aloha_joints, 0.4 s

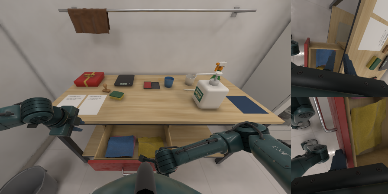R joints 60 28 -108 123 40 -82 14, 279 -67 637, 18 1 -98, 98 1 18, 0. L joints 102 81 -112 133 65 -68 -32, 396 312 821, 40 1 -92, 92 0 40, 24. Torso joints 275. Base. Head 0 38. Camera 115 0 1216, 79 0 -62, 0 -100 0
[1.785, 1.417, -1.951, 2.329, 1.129, -1.195, -0.566, 0.22, 1.053, 0.494, -1.883, 2.150, 0.694, -1.429, 0.243, 0.00, 0.275, 0.000, 0.000, 0.000, -0.001, 0.663]

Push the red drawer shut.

[1.785, 1.417, -1.951, 2.329, 1.129, -1.195, -0.566, 0.22, 1.058, 0.483, -1.901, 2.124, 0.570, -1.438, 0.264, 0.00, 0.275, 0.000, 0.000, 0.000, -0.001, 0.664]
